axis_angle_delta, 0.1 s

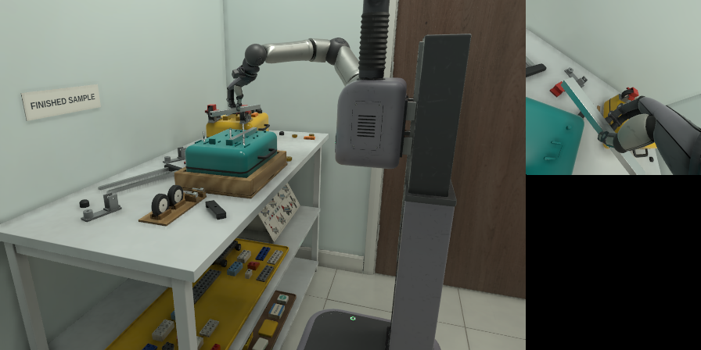R 522 -216 963, 0 -1 -100, 89 -46 1, 11, tips 14 26 105, 20 51 105, 4 49 105, -8 36 46. Base. Camera -43 1019 1153, 34 -89 -31, -94 -35 -1

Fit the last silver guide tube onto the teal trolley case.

position: -1.9 8.0 -1.6; rotation: 0.00 0.00 1.00 18.8; gripper: 0.0; thumb: 0.0 1.7 -0.6; index: -0.1 -0.7 -0.2; middle: 0.0 -1.0 -0.5; ring: 0.0 0.0 0.0
base: 0.0 0.0 0.0
